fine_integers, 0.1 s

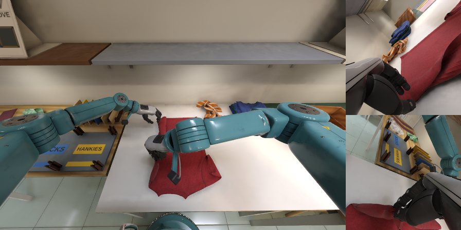R 346 54 924, 0 0 -100, 50 86 0, 0, tips 15 41 124, 23 52 126, 5 40 122. L 601 106 835, 10 -19 -98, -26 94 -21, 20, tips 15 -30 124, 21 -64 125, 4 -66 125. Base. Head 0 46. Camera 159 0 1339, 70 0 -72, 0 -100 0
34643,5409,92427,-8166,-30314,27,0,1468,4085,12407,2270,5188,12616,463,3970,12203,60063,10617,83467,-4234,30222,-3122,1991,1530,-3016,12418,2124,-6406,12519,393,-6610,12544,0,0,0,-7,7986

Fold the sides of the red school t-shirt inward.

34632,5416,92440,-8164,-30311,19,0,1903,7124,10885,1819,2887,11496,529,3613,11978,61786,10911,83665,-5344,30410,-1930,2316,1477,-2776,12453,2122,-6597,12549,392,-6568,12537,-7,0,0,-7,7959
